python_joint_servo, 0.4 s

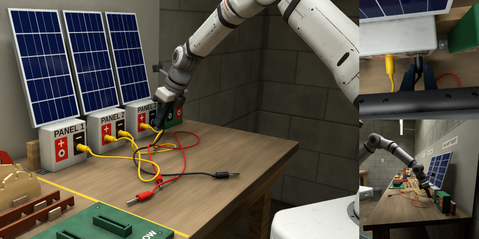R joints -13 46 81 17 31 -33, 751 192 53, 34 23 -91, 55 -84 -1, 15. Torso joints 430. Camera -330 595 375, 88 -39 -26, -39 -92 3
arm.servo_j([-0.225, 0.806, 1.413, 0.289, 0.549, -0.573])
arm.gripper.move(0.015)
torso.move(0.430)

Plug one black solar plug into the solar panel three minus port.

arm.servo_j([-0.231, 0.829, 1.377, 0.301, 0.540, -0.575])
arm.gripper.move(0.000)
